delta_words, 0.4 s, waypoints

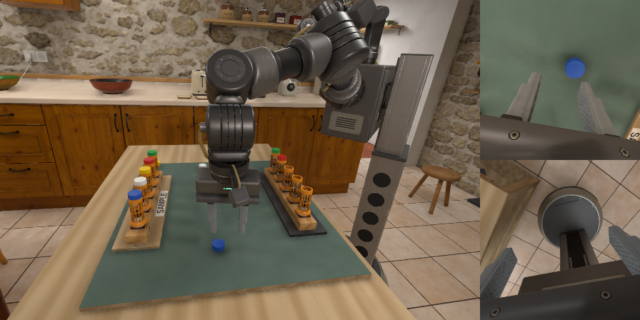R 278 79 1205, 0 100 0, 58 0 82, 110. L -10 311 407, 1 99 10, -100 0 1, 44. Base. Camera 1222, 2 38 92, 100 -5 0

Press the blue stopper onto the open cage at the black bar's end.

R right 1 away 1 L left 18 down 12 near 10 tipaway 0 B500500500
